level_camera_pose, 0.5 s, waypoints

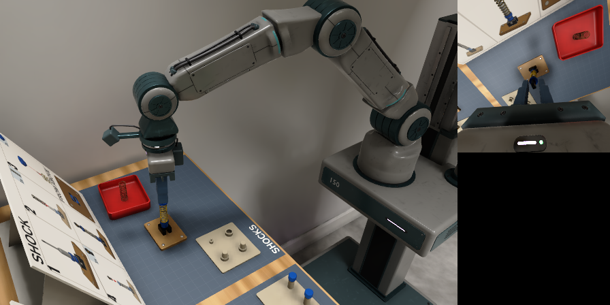R -119 549 638, 0 100 0, -23 0 97, 21. Base. Camera 1517, 2 57 82, 100 -4 0
R470637410500600500477500597021 B500500500

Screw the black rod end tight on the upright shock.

R470637410500600500405500530021
